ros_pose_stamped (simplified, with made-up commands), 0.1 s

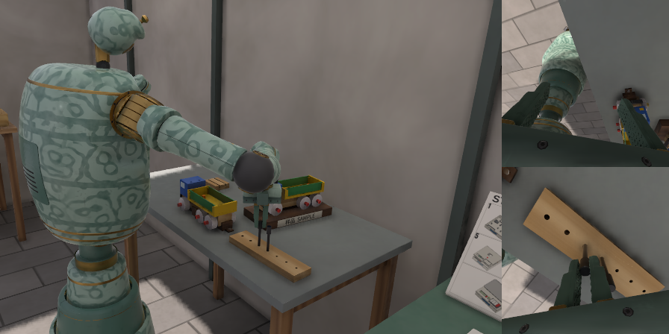R 388 -320 99, 0 0 -100, 80 -60 0, 13. L 330 362 223, -17 -30 -94, 87 -50 0, 90. Base. Camera -402 -1198 658, 61 73 -31, 77 -64 4
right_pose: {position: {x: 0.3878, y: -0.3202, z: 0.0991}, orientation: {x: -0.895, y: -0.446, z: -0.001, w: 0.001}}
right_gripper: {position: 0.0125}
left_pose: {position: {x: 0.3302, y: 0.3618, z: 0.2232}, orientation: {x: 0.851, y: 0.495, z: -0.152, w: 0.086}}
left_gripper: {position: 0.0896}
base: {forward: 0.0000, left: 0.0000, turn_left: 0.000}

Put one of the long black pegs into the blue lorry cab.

right_pose: {position: {x: 0.3876, y: -0.3189, z: 0.1197}, orientation: {x: -0.895, y: -0.446, z: -0.002, w: 0.000}}
right_gripper: {position: 0.0000}
left_pose: {position: {x: 0.3302, y: 0.3618, z: 0.2232}, orientation: {x: 0.851, y: 0.495, z: -0.151, w: 0.086}}
